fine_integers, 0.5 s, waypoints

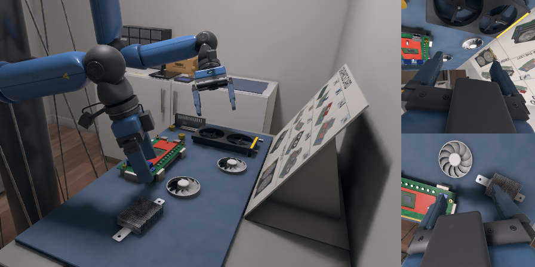R 449 -123 937, 32 13 -94, 45 -89 3, 90. L 496 186 986, 40 -51 -77, 91 32 26, 94. Base. Camera 738 -577 1253, -32 86 -41, 93 37 6
44943,-12278,93679,-29589,-7140,-5302,9015,49626,18581,98556,15081,19364,-2169,9400,0,0,0

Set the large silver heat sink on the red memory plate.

47891,-19442,92637,-30735,1145,-7652,9015,49624,18579,98557,15081,19363,-2166,9400,-10,2,0
